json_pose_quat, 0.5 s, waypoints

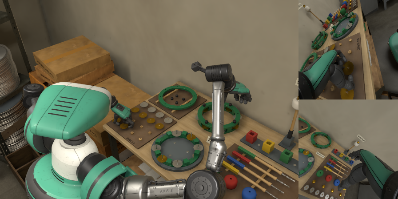R 536 -306 417, 0 0 -100, 100 0 0, 96, tips 15 -12 123, 21 106 124, 4 106 125, -13 107 122, -28 104 102. L 464 266 14, 1 1 -100, -41 91 1, 32, tips 16 -14 109, 16 -79 109, 6 -43 74, -10 -41 66, -21 -39 59. Base. Camera -223 -769 1107, 52 61 -60, 73 -68 -6
{"right": {"position": [0.536, -0.306, 0.417], "rotation": [0.000, 0.707, 0.707, 0.001], "gripper": 0.096, "thumb": [0.015, -0.012, 0.123], "index": [0.021, 0.106, 0.124], "middle": [0.004, 0.106, 0.125], "ring": [-0.013, 0.107, 0.122], "little": [-0.028, 0.104, 0.102]}, "left": {"position": [0.464, 0.266, 0.014], "rotation": [0.004, -0.212, 0.977, 0.005], "gripper": 0.032, "thumb": [0.016, -0.014, 0.109], "index": [0.016, -0.079, 0.109], "middle": [0.006, -0.043, 0.074], "ring": [-0.010, -0.041, 0.066], "little": [-0.021, -0.039, 0.059]}, "base": [0.000, 0.000, 0.000]}

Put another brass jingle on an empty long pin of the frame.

{"right": {"position": [0.535, -0.307, 0.417]}, "left": {"rotation": [0.005, -0.211, 0.977, 0.005], "gripper": 0.020, "thumb": [0.016, -0.022, 0.106], "index": [0.016, -0.071, 0.108]}}
